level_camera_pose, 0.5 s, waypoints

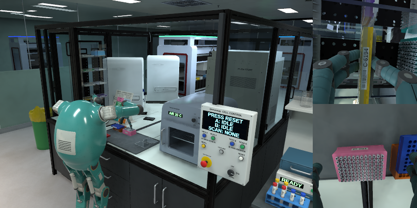R -305 838 2225, 1 100 3, -76 -1 65, 126, tips 0 -80 143, 12 79 144, -12 78 144. L -674 592 2385, -50 11 86, 10 99 -7, 11, tips 0 14 145, 12 -14 146, -12 -15 146. Base. Camera 938, 0 26 96, 100 -1 0
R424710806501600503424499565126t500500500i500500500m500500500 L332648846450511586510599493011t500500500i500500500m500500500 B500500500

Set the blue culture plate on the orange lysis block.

R453711766501600503424499565126 L332648846450511586510599493000t500483493i500516493m500514495
